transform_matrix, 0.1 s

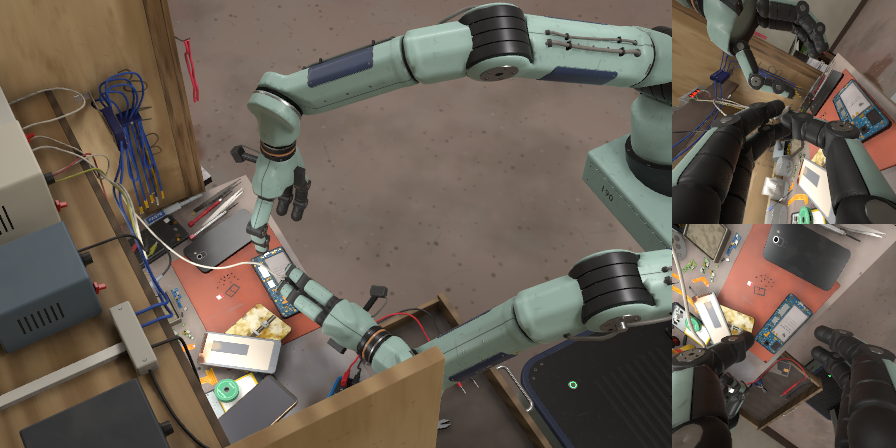R 738 -406 137, 14 9 -99, -80 -58 -17, 78, tips 0 -51 177, 15 49 178, -15 50 178. L 768 -281 145, 32 -95 -4, -47 -12 -87, 0, tips 0 7 174, 15 -8 178, -15 0 175. Camera 1133 664 1650, -26 -54 -80, -88 47 -3
right matrix: 0.588 -0.796 0.143 0.738 -0.809 -0.580 0.094 -0.406 0.009 -0.171 -0.985 0.137; gripper: 0.078; thumb: 0.000 -0.051 0.177; index: 0.015 0.049 0.178; middle: -0.015 0.050 0.178
left matrix: -0.823 -0.469 0.320 0.768 -0.299 -0.122 -0.946 -0.281 0.483 -0.875 -0.040 0.145; gripper: 0.000; thumb: 0.000 0.007 0.174; index: 0.015 -0.008 0.178; middle: -0.015 0.000 0.175

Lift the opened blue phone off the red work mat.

right matrix: 0.454 -0.884 0.113 0.741 -0.891 -0.450 0.061 -0.399 -0.003 -0.128 -0.992 0.118
left matrix: -0.807 -0.464 0.365 0.784 -0.356 -0.111 -0.928 -0.264 0.471 -0.879 -0.076 0.147; thumb: 0.000 -0.018 0.159; index: 0.015 0.020 0.163; middle: -0.015 0.017 0.165
